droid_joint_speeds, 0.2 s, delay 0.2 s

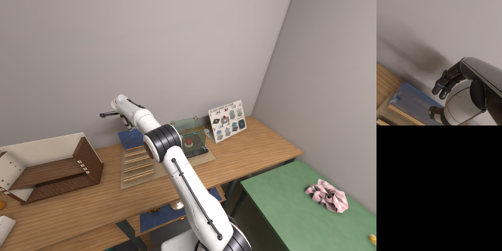R joints -20 46 52 -32 52 15, 861 265 240, 5 -1 -100, 100 1 5, 26, tips 21 42 177, 34 90 178, 9 90 178, -14 57 94, -30 56 85. Torso joints 588. Base. Camera 25 127 791, 76 -28 -59, -35 -94 0

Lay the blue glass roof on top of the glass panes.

[0.00, 0.08, -0.02, 0.00, -0.07, 0.05, 0.80, 0.000, 0.000, 0.000, 0.000, 0.000, 0.000, 0.000, 0.000, 0.000, 0.000, 0.000, 0.000, 0.000, 0.000, 0.000, 0.000, 0.000, 0.000, 0.00]
